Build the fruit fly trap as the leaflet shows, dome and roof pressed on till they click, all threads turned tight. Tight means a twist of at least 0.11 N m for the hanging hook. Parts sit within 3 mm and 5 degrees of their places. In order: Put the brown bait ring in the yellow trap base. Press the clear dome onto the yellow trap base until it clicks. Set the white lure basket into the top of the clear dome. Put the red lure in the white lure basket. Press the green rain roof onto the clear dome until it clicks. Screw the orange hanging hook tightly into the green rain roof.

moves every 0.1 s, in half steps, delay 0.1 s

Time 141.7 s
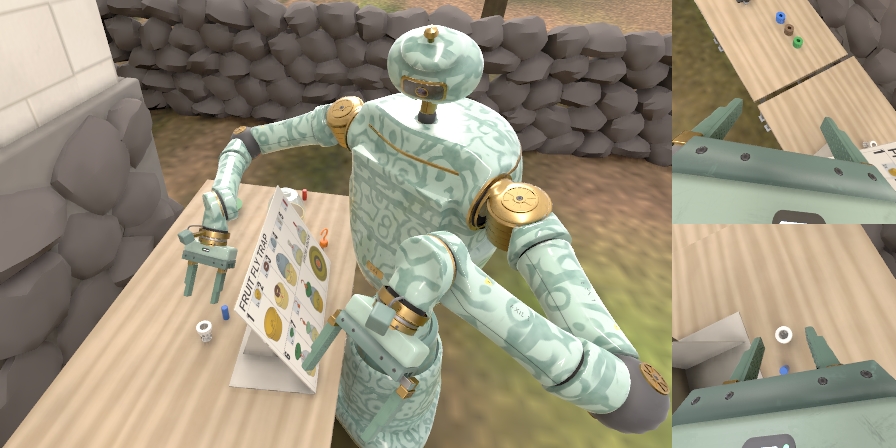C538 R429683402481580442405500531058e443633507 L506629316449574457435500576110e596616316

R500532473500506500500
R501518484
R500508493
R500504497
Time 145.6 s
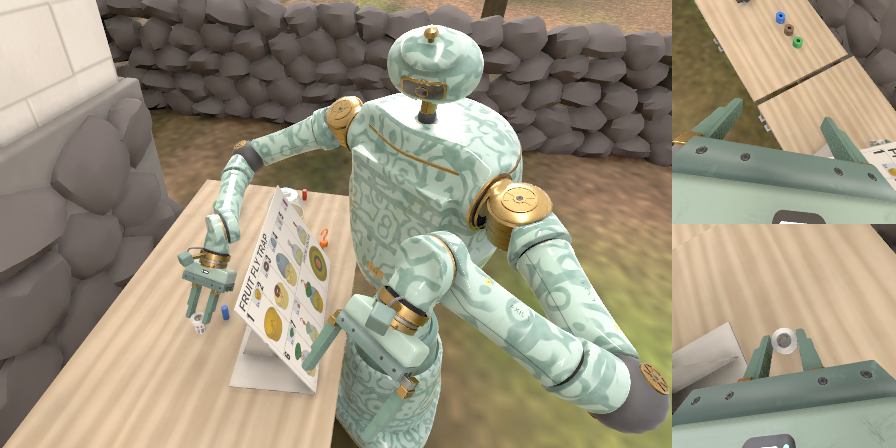C538 R427690397475578442408499539034e444641500 L506629316449574457435500576110e596616316

R468400496489518508500
R468400496487520509500
R468400496487520509500
R468400496486520508500
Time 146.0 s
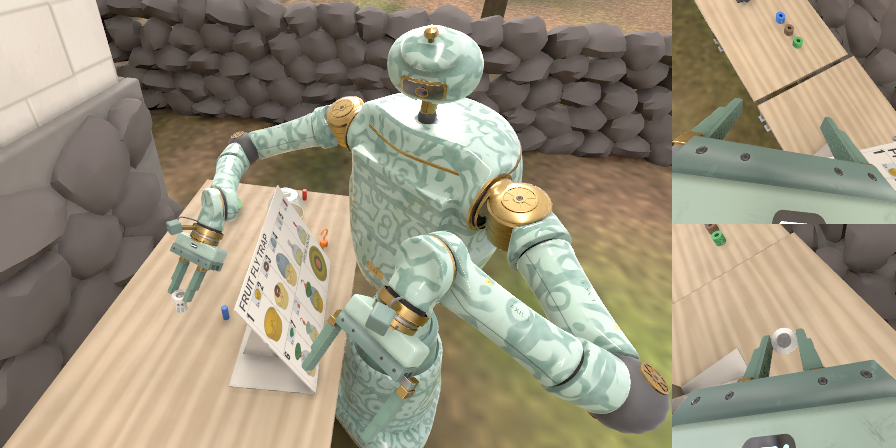C538 R420669396462570440414498551034e442635501 L506629316449574457435500576110e596616316

R466398497486520508500
R466402497487520509500
R470410497489518508500
R476424497490516507500
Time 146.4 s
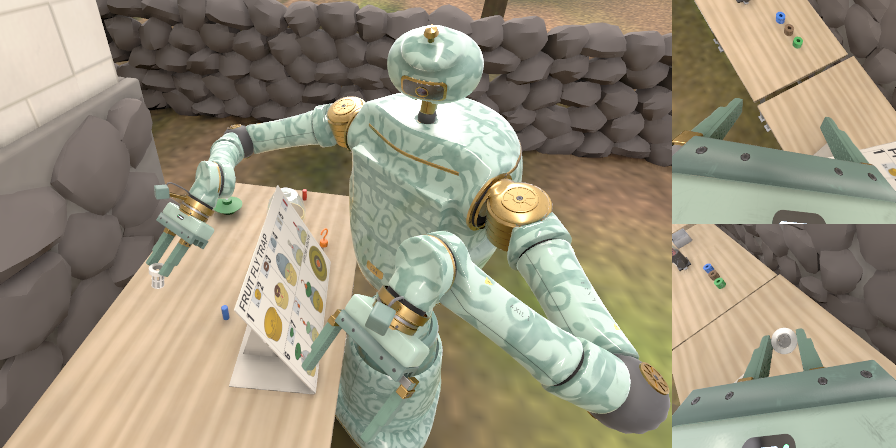C538 R414650395451563440422499562034e440629500 L506629316449574457435500576110e596616316

R483444497494512505500
R489464498495508503500
R496482501
R498494501
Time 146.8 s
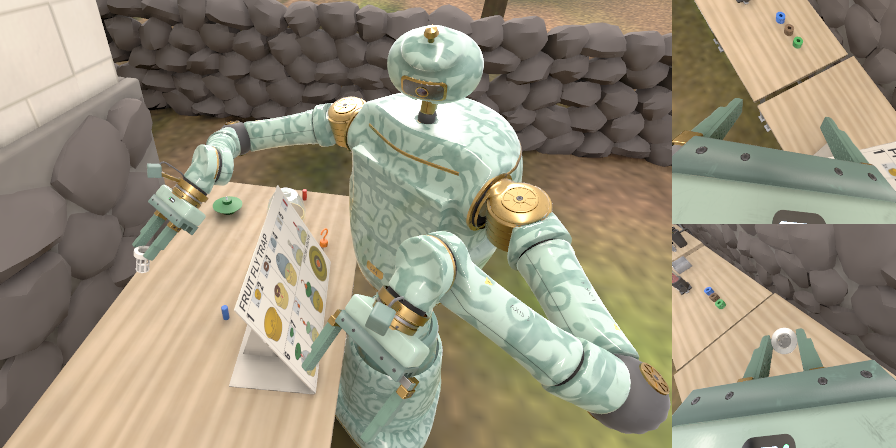C538 R410638394443558441428499569034e438625497 L506629316449574457435500576110e596616316

hold
hold
hold
B494498500
B482494500
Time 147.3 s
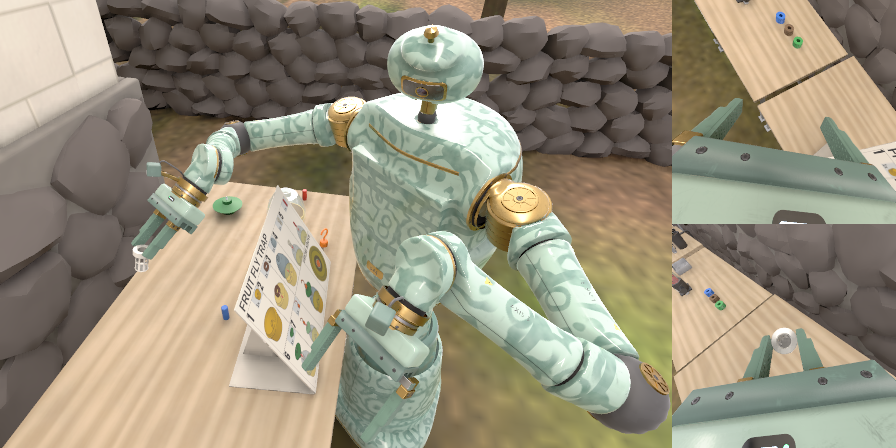C538 R410637394443557441428499569034e438625497 L506629316449574457436500576110e596616316

B469490500
B459487500
B450484500
B443482500
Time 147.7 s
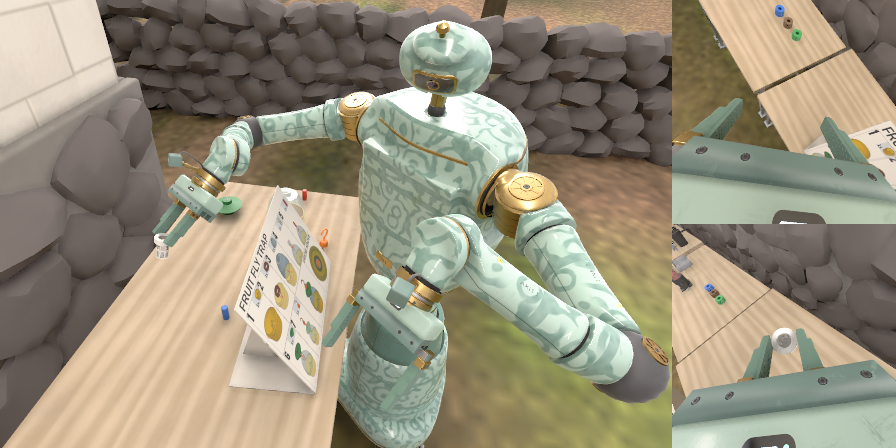C538 R418637407443557441428499569034e445625506 L514629328449574457436500576110e603616325

B439481500
B439481499
B441481499
B446483500
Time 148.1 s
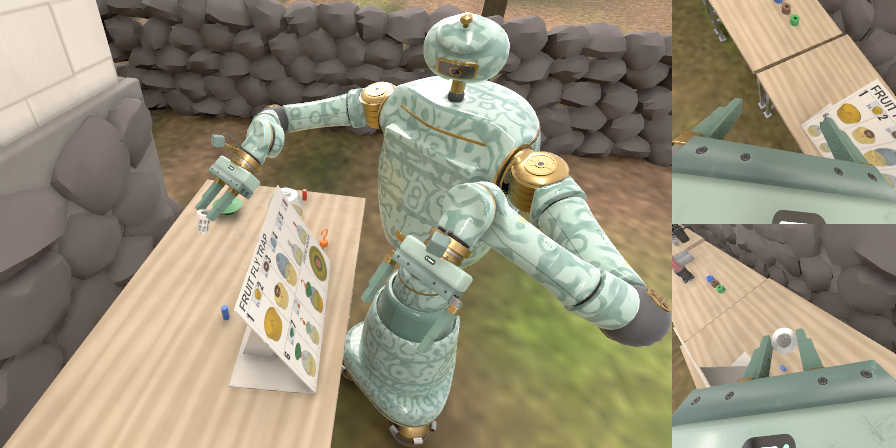C538 R434637429443557441428499570034e460625528 L530629350449574457436500577110e618616347

B453485500
B462488500
B474492500
B486496500
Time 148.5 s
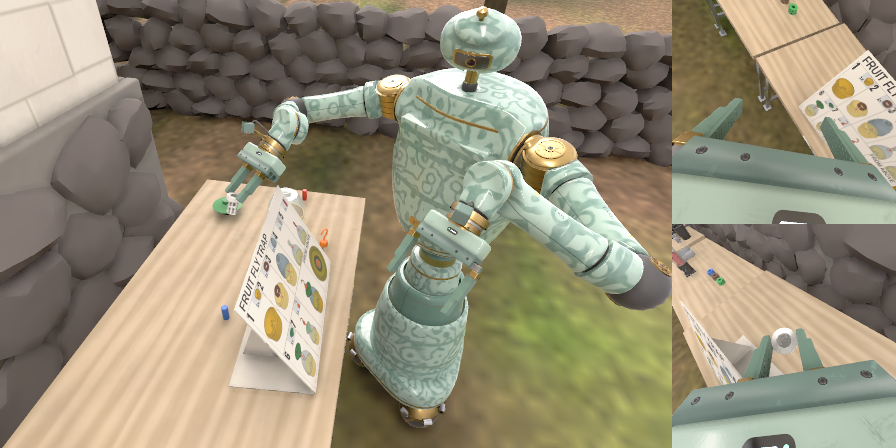C538 R445637445443557441428499569034e473625546 L541629367449574457436500576110e630616364

B494497500
B492493500
B484488500
B475482500
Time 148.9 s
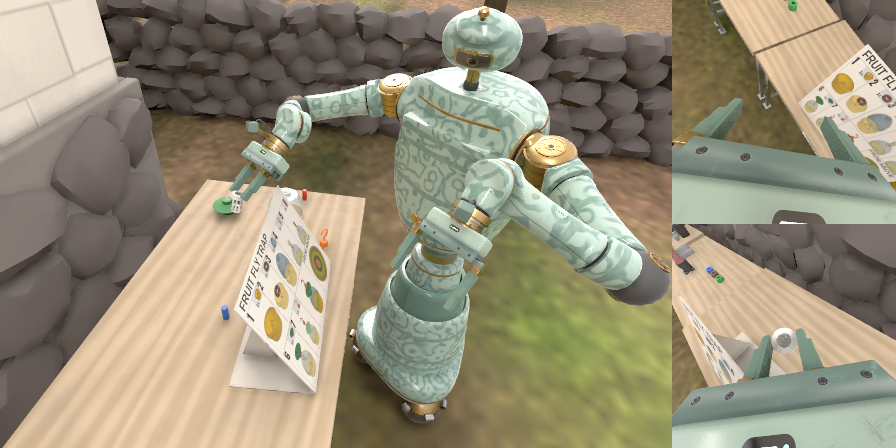C538 R447638448443558442428499569034e475625550 L542630369449575457436500576110e633616369

B467476500
B462472500
B459470499
B457468499
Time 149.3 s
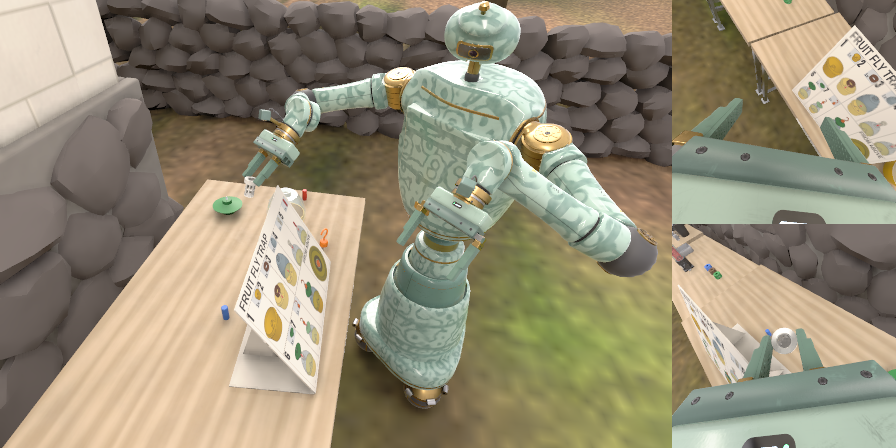C538 R452637466443557441428499570034e480625565 L548629387449574457436500577110e637616384

B456467500
B457468500
B461472500
B466475500
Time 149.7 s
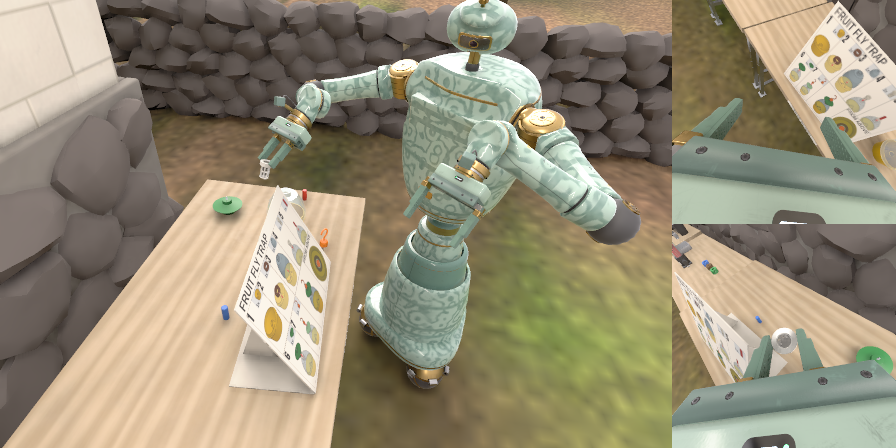C538 R458637488443557441428499570034e486625587 L554629410449574457436500577110e643616406

B473480500
B481486500
B489492500
hold
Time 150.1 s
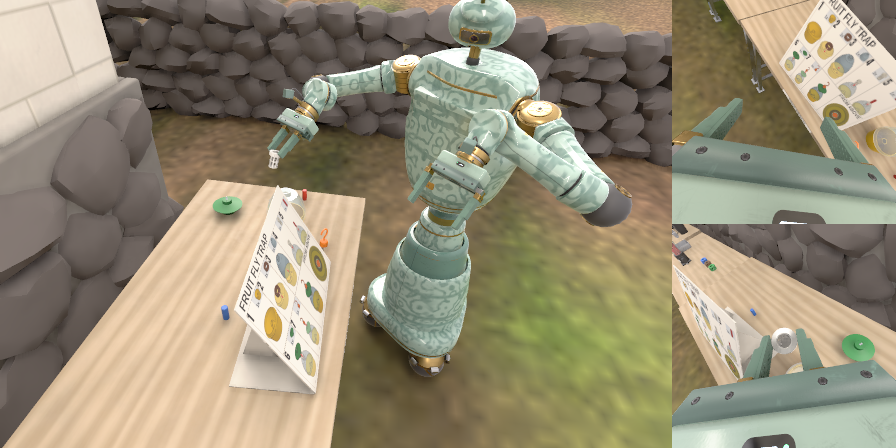C538 R462637501443557441428500570034e491625602 L558629422449574457436500577110e648616420

hold
hold
hold
hold
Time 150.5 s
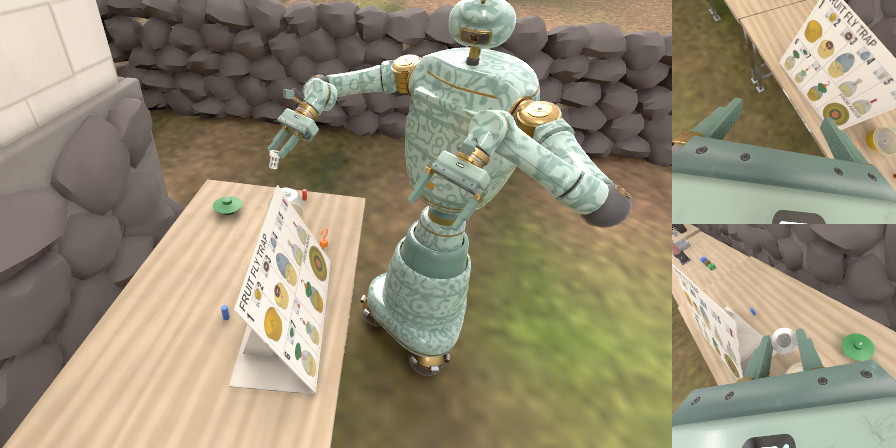C538 R462637500443557441428499570034e491625603 L558629422449574457436500577110e648616421

R506506505503500498500
R513518511505500494500
R522532521510500490500
R535546532514500485500
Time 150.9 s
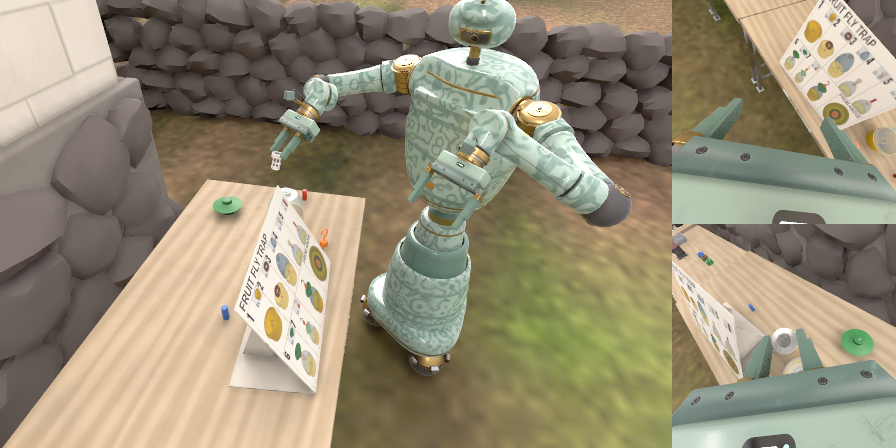C538 R464640502445561443428500570034e491625603 L558629422449574457436500577110e648616421

R544558537519500482500
R546564541520500480500
R541558537519500482500
R537548530514500485500
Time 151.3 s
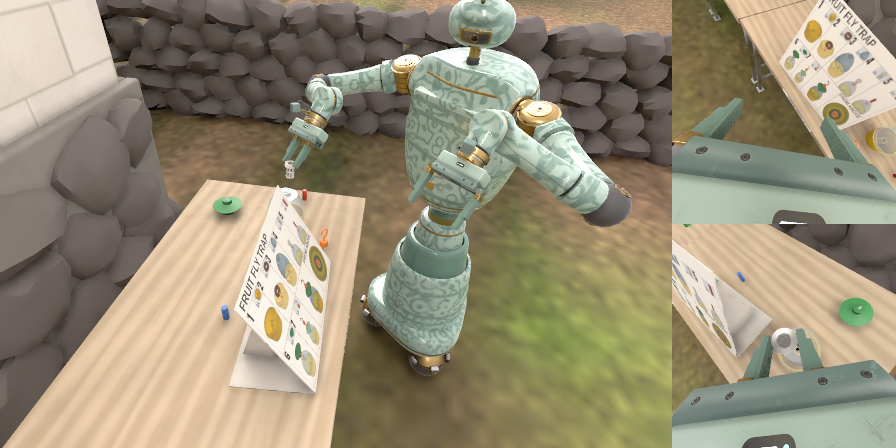C538 R473652510453574452428500570034e492625607 L558629422449574457436500577110e648616421

R526534523510500490500
R515520514505500494500
R507510507
R505506504
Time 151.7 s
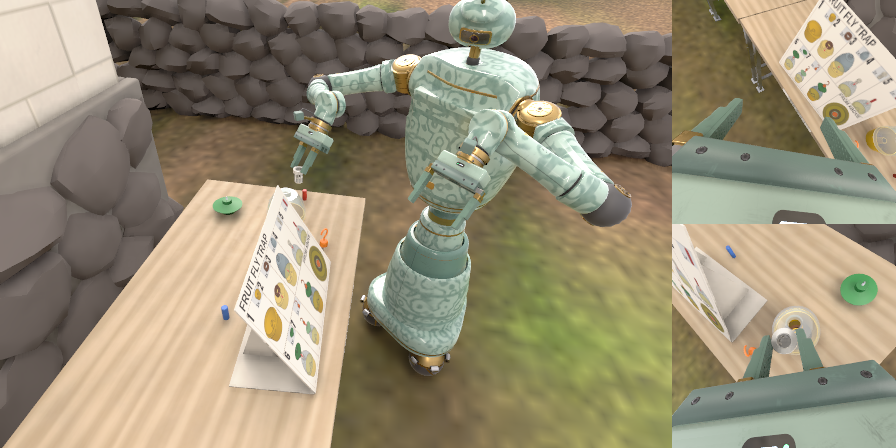C538 R477659514458580456428500570034e492626609 L558629422449574457436500577110e648616421

hold
hold
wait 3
R489500495
R475502489
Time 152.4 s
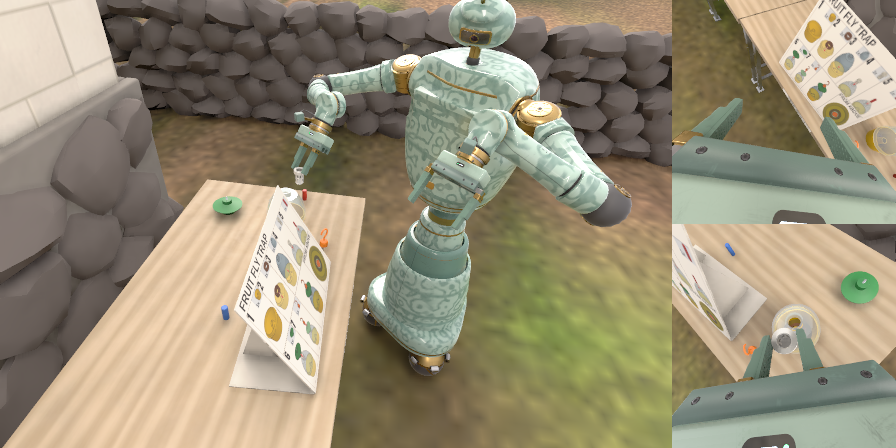C538 R478659514458580457428500570034e493627609 L558629422449574457436500577110e648616421

R458508483
R452512481
R461514486
R477512492
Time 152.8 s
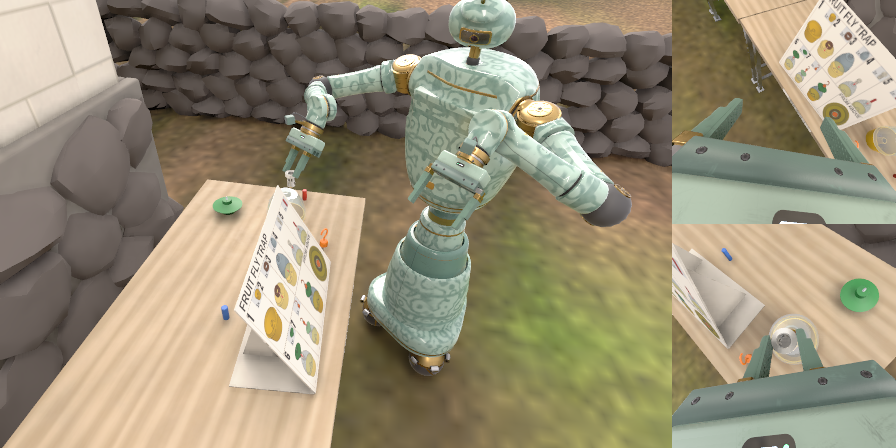C538 R471661512458580457428500569034e492628607 L558629422449574457436500577110e648616421

R490508497
hold
hold
hold
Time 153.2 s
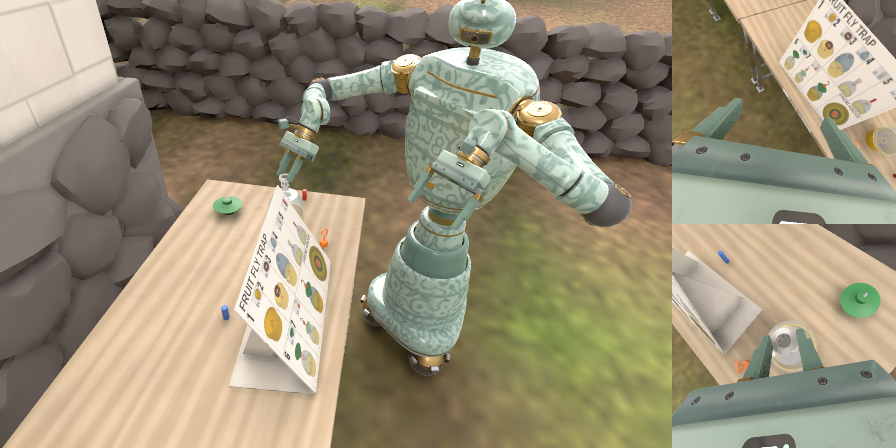C538 R467663510458580457428500569034e492629606 L558629422449574457436500577110e648616421

R501500502
hold
R501504502
R500508500
R500510500
R501510502
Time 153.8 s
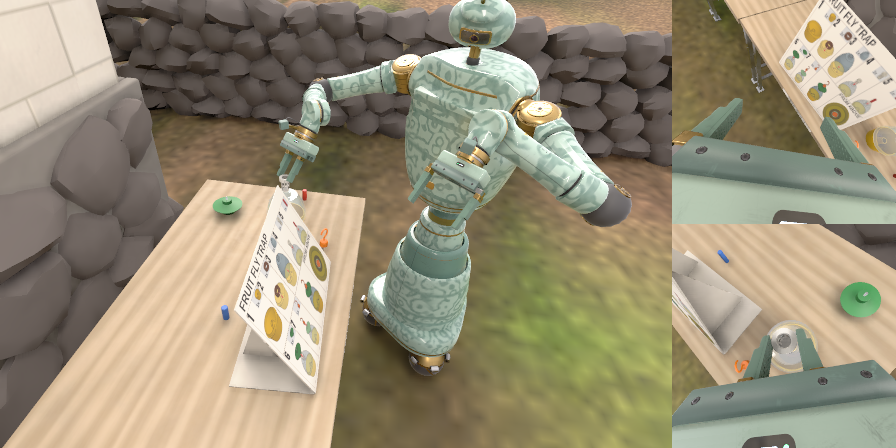C538 R467664510458580457428500569034e493629606 L558629422449574457436500577110e648616421

R501510502
R501510502
R500508500
R500508500
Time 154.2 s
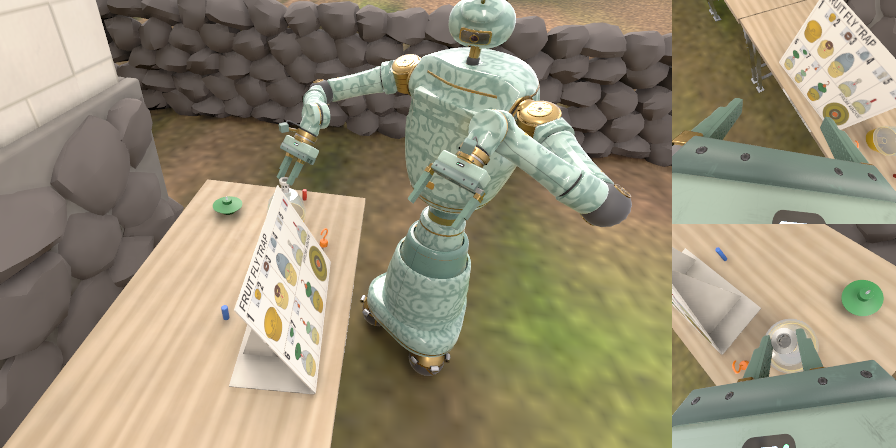C538 R467666510458580456428500569034e493630606 L558629422449574457436500577110e648616421

R500510500
R501510502
R501510502
R502510499
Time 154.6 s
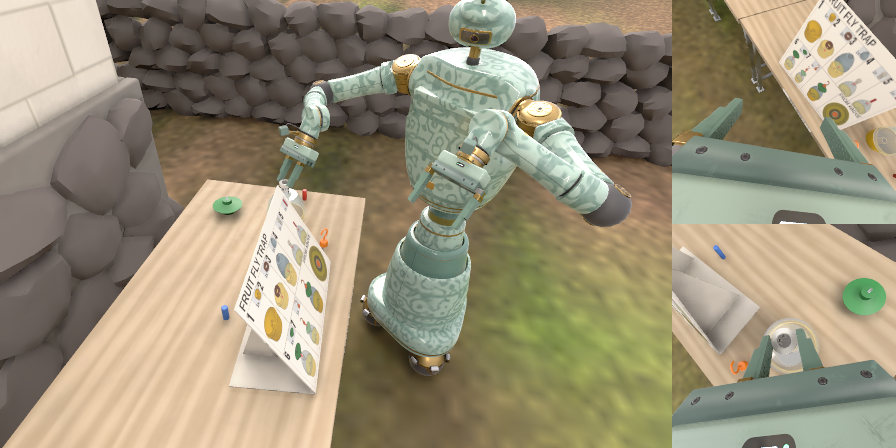C538 R467668510458580457428500570034e493631606 L558629422449574457436500577110e648616421

R502510499
R500508500
R501508502
R501510502
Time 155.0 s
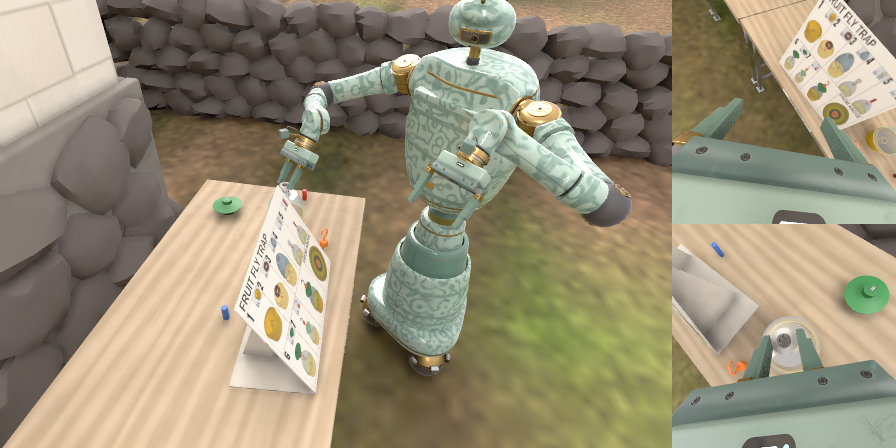C538 R467671510458580457428500570034e494632606 L558629422449574457436500577110e648616421

R501510502
R500510500
hold
R502502499
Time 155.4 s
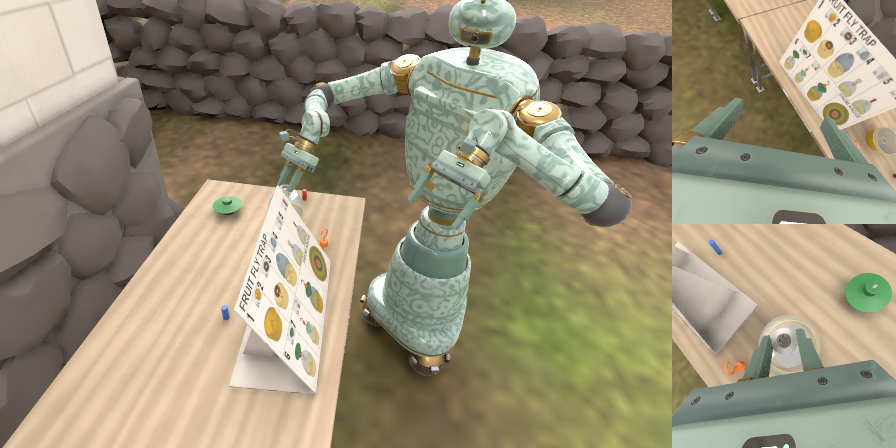C538 R467673510458580457428500569034e494633606 L558629422449574457436500577110e648616421

hold
hold
R501502502500500500516
hold
hold
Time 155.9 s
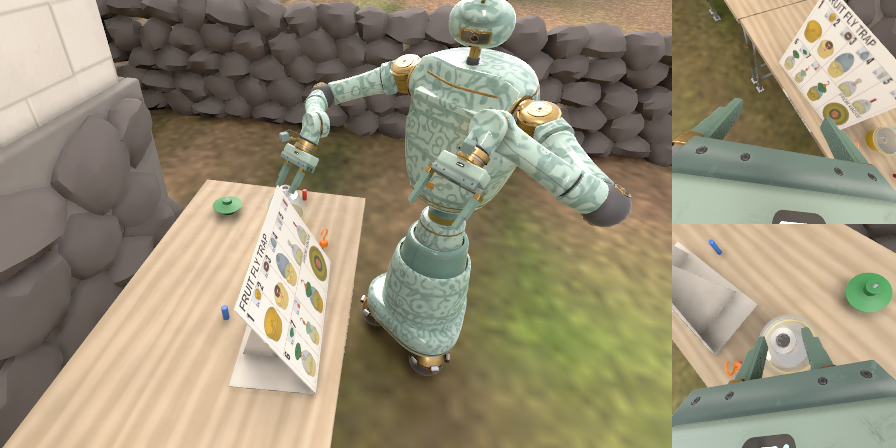C538 R467673510458580457428500570050e494633606 L558629422449574457436500577110e648616421

hold
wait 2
R501490502
R503484508500504500500
R507482524502510499500
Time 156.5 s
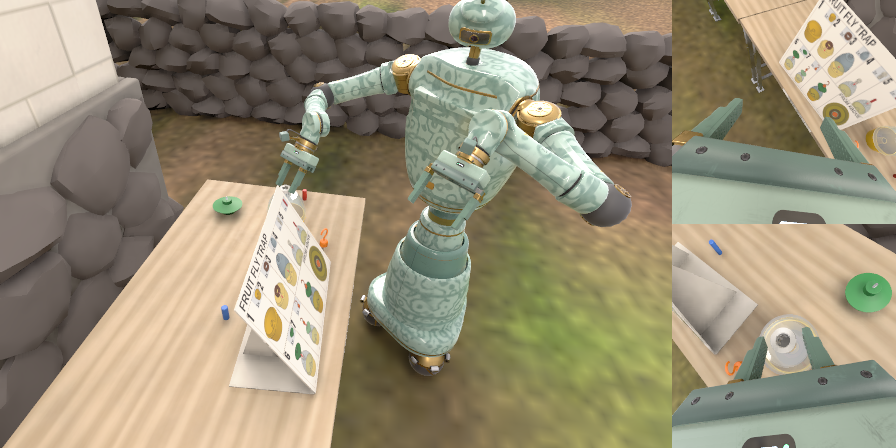C538 R467672510458580457428500570050e494633606 L558629422449574457436500577110e648616421

R511486543502516499496
R515498563500524497500
R520516576500532497500
R524536581502538496500
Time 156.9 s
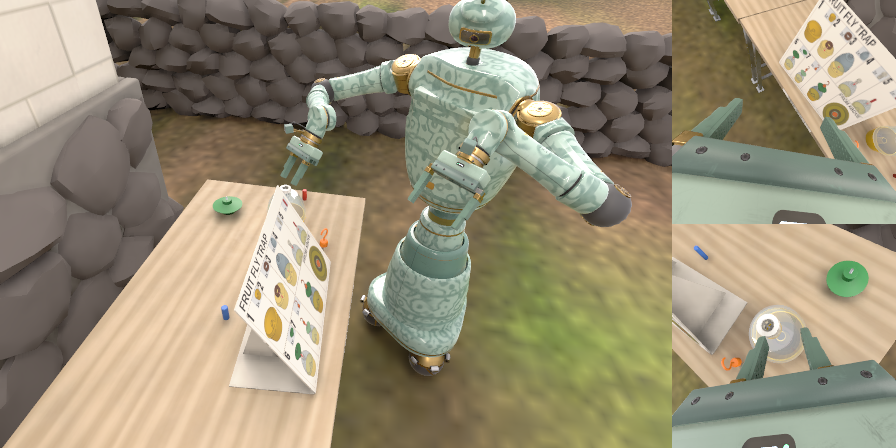C538 R469670518454580462437500577046e494631612 L558629422449574457436500577110e648616421

R524548581502540496500
R524554581502540496500
R526556580503538498500
R522550572503534498500
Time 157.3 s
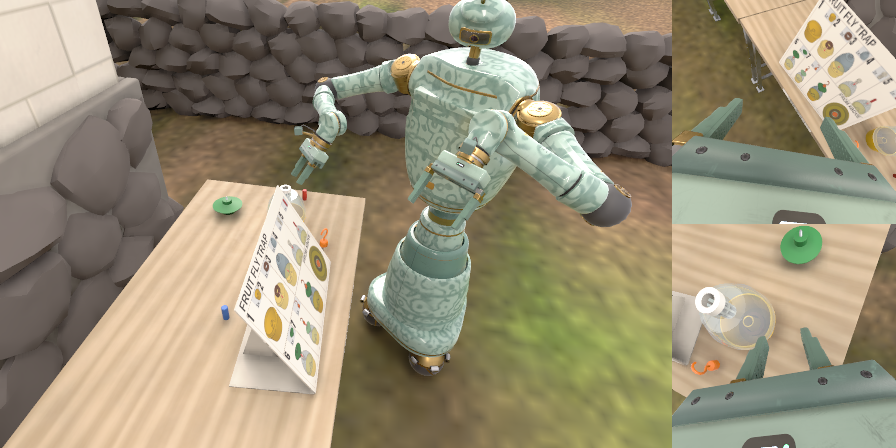C538 R474680536447582477461501592046e498633621 L558629422449574457436500577110e648616421

R520544562502528496500
R517532547500520497500
R512522533502512499500
R507512517502506499500
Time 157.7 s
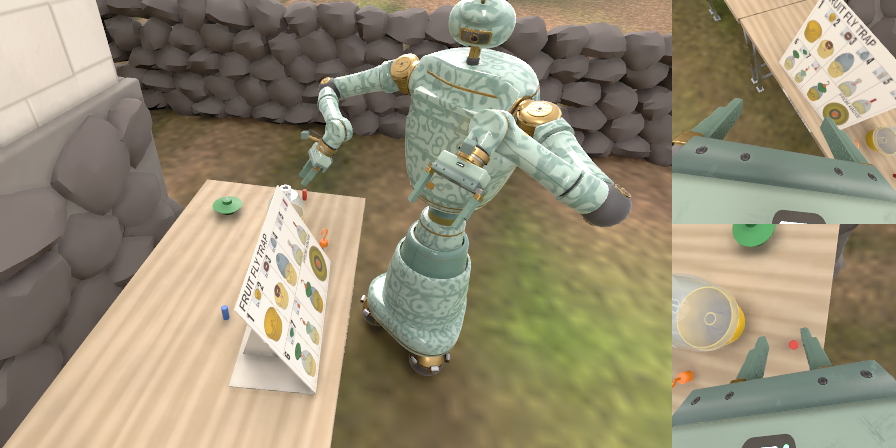C538 R479689550445583489481500598046e501635627 L558629422449574457436500577110e648616421

R503506508
hold
hold
hold
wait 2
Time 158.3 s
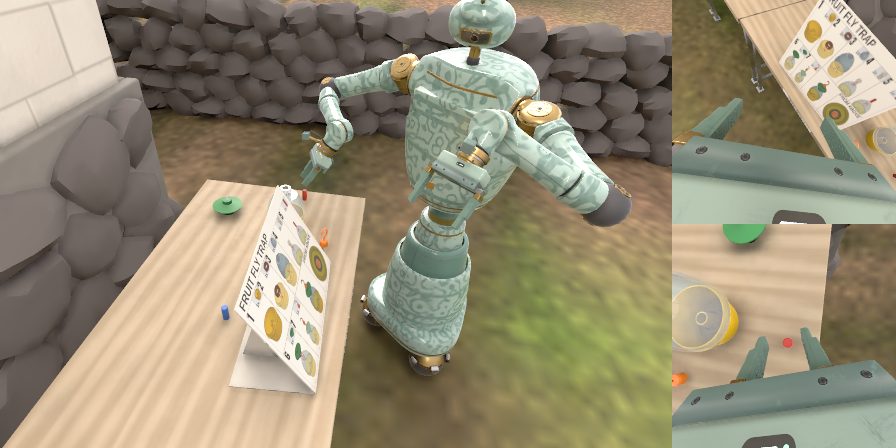C538 R479691551445583491483500599046e502635628 L558629422449574457436500577110e648616421

R500508500
R500520500
R500534500
R500542500
R500538500
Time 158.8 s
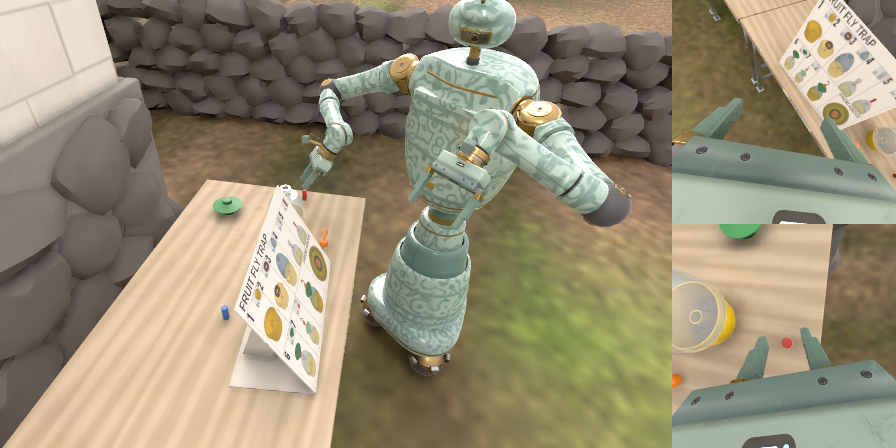C538 R479695551445583491483500599046e502636627 L558629422449574457436500577110e648616421

R501528502
R501518502
hold
R500502500
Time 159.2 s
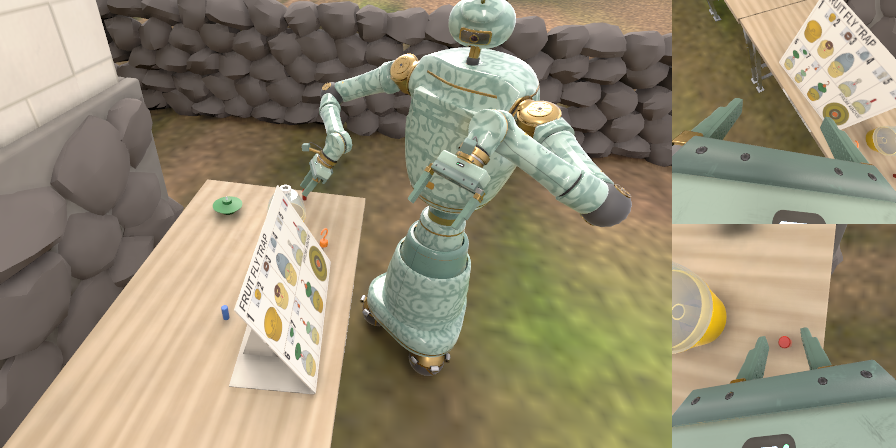C538 R479701552445583491483500599046e503639627 L558629422449574457436500577110e648616421

hold
R500500500500500500467
R500498500
hold
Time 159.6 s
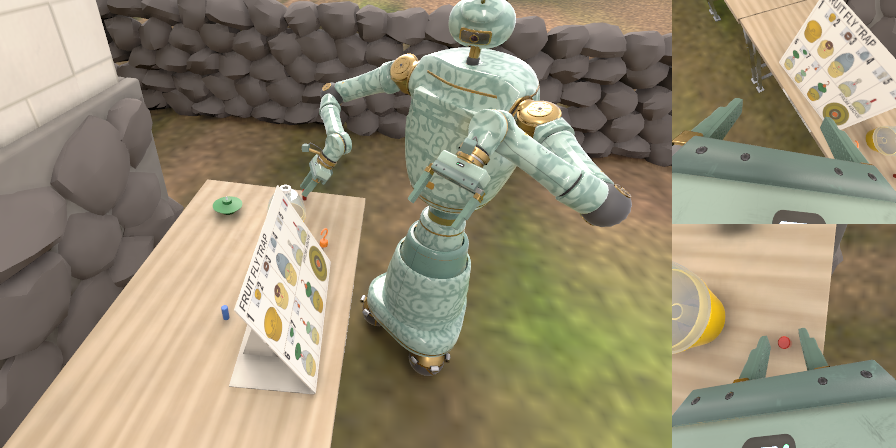C538 R479702552445583491483500599041e503639627 L558629422449574457436500577110e648616421

hold
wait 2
R500490497498498501500
R500478493498496501500
R496460484500490500500
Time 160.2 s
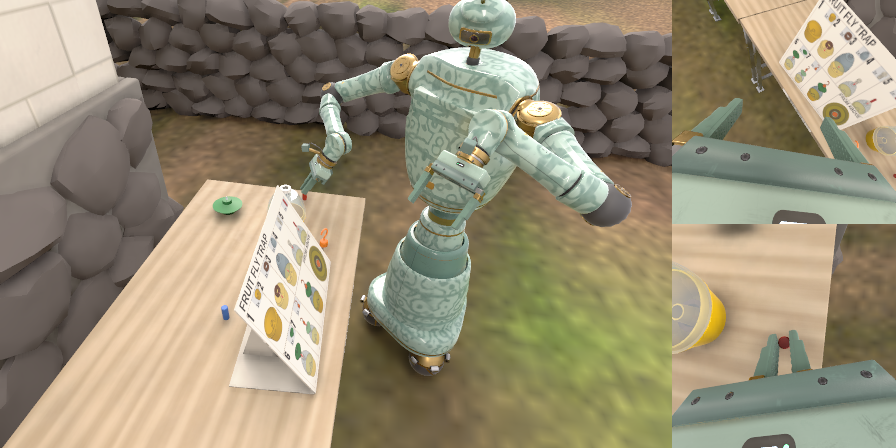C538 R479701551445583490482500598016e503639627 L558629422449574457436500577110e648616421

R491444470501482502500
R488430452501474502500
R486424439500466500500
R484420433500462500500
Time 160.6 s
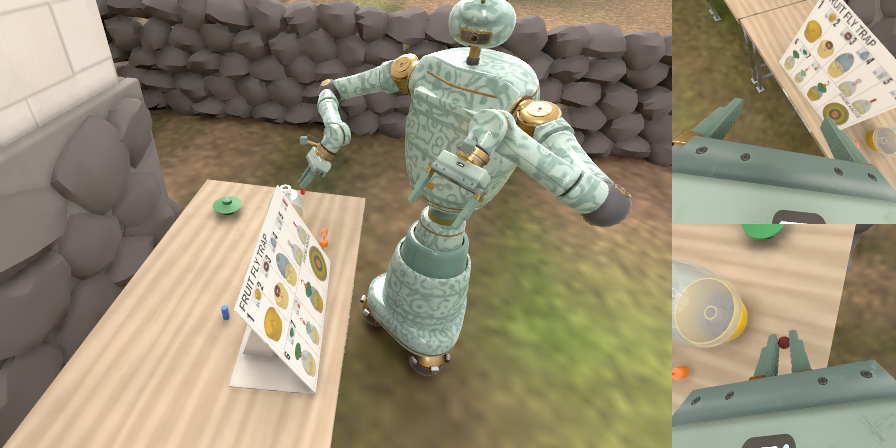C538 R477690545446583484471500596016e501635625 L558629422449574457436500577110e648616421

R483420431500462500500
R483420431500462500500
R484420433498462501500
R487428438498466501500
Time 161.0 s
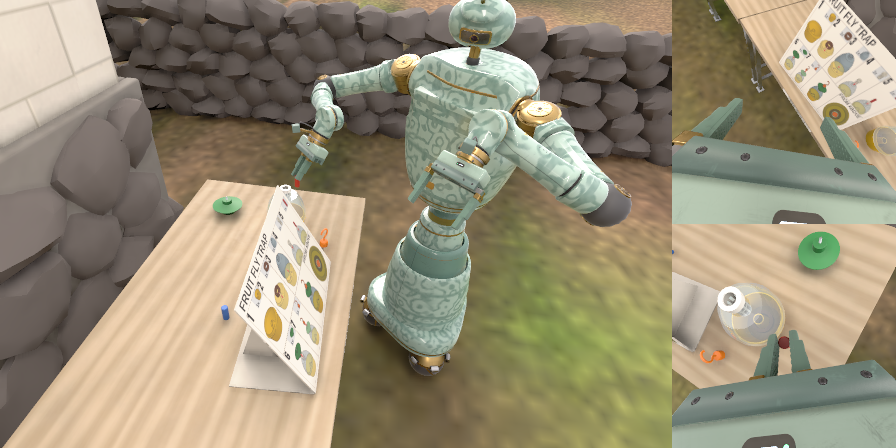C538 R473674530453583470446500584016e496630619 L558629422449574457436500577110e648616421

R489438447500472500500
R492454461500480500500
R494468475498488501500
R496482488
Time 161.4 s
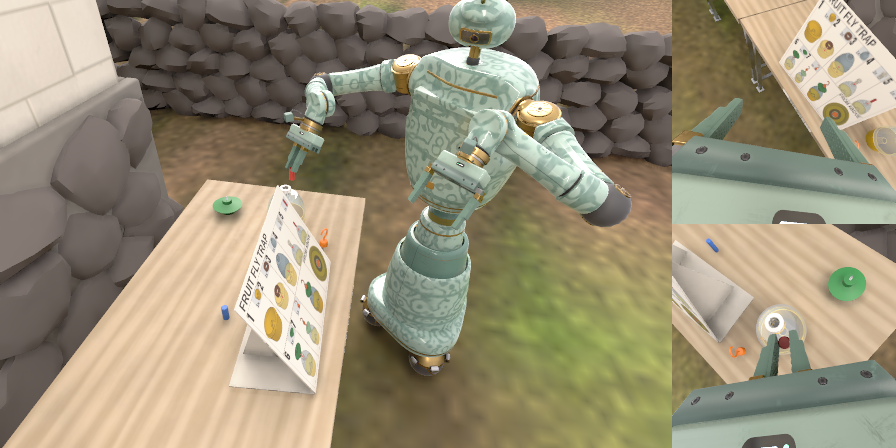C538 R471661519461583461429500571016e493626612 L558629422449574457436500577110e648616421

R499492496
hold
hold
hold
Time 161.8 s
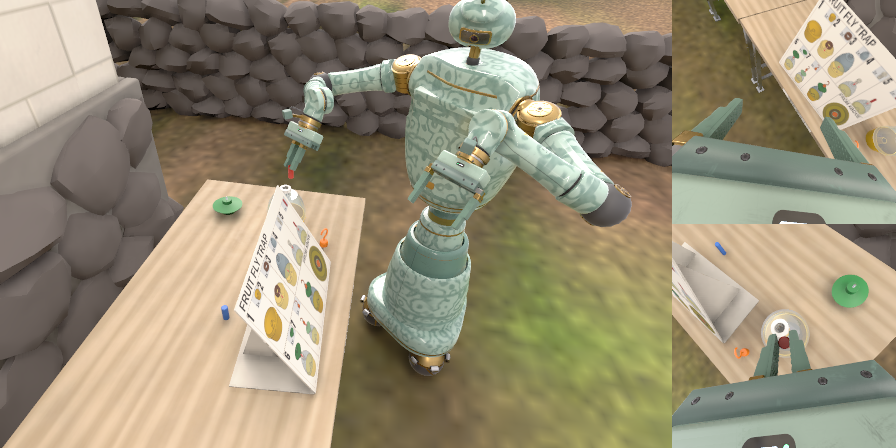C538 R470658517461583459428500569016e492625611 L558629422449574457436500577110e648616421

R500498500
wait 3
R496502491
R490504480
R485508469
R483512466
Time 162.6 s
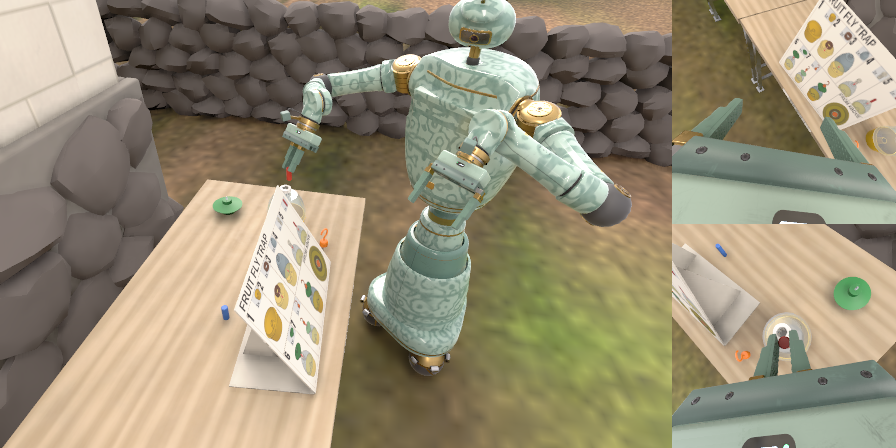C538 R469659514461583459428500569016e492626608 L558629422449574457436500577110e648616421

R487512475
R493510487
R499506496
R500504500
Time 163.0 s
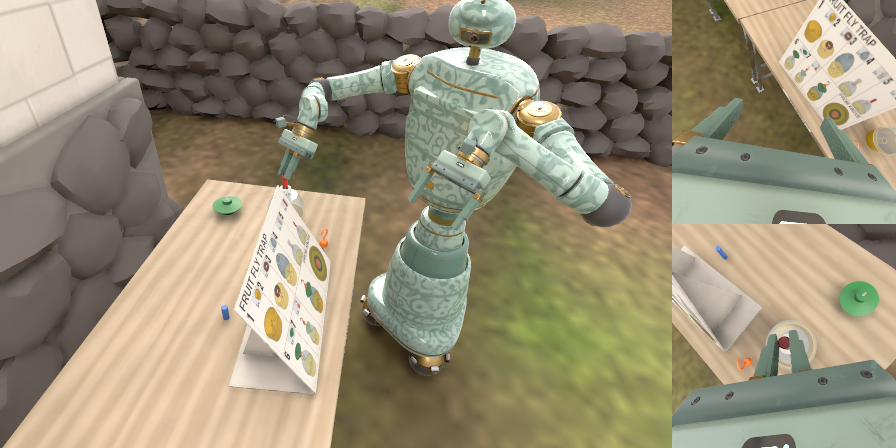C538 R467662509461583459428500569016e492627603 L558629422449574457436500577110e648616421

hold
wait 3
R501500502
R501504502
R501506502
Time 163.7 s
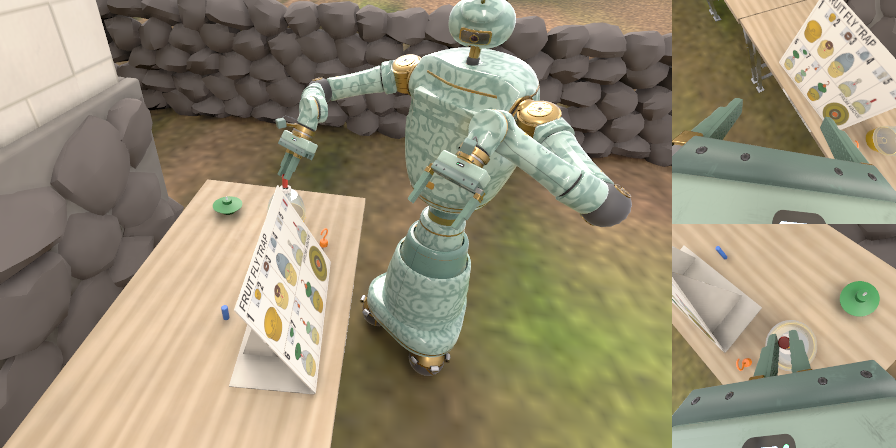C538 R467662509461583459428500569016e492628603 L558629422449574457436500577110e648616421

R500508500
R500510500
R500510500
R501508502
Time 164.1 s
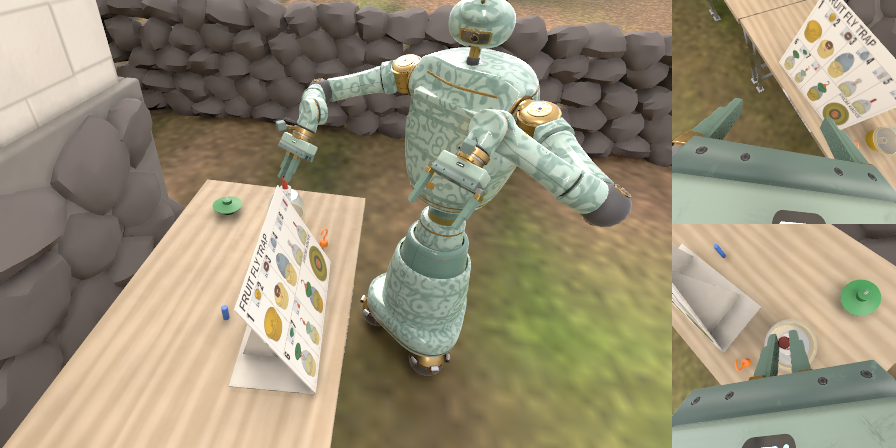C538 R467664509461583459428500569016e492629603 L558629422449574457436500577110e648616421

R501508502
R500510500
R500510500
R501510502
